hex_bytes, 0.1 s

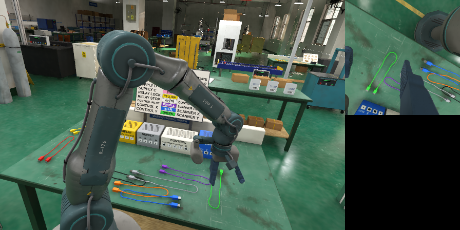R 197 509 553, 0 100 0, -100 0 0, 90. Base. Camera 1481, 3 41 91, 100 -8 0

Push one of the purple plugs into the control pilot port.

8007FF878800800800000800800800
